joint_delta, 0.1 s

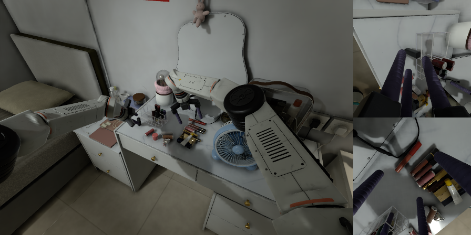R joints 97 17 57 41 70 100 37, 803 -308 76, -2 -33 -94, -71 -66 25, 116. L joints 99 11 54 57 110 33 -99, 866 -6 71, 48 -38 -79, 63 -48 61, 40. Torso joints 663. Camera 139 -25 680, 72 -22 -65, -29 -96 0

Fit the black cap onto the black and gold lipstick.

R499501500502500498502500 L498498501496500501498500
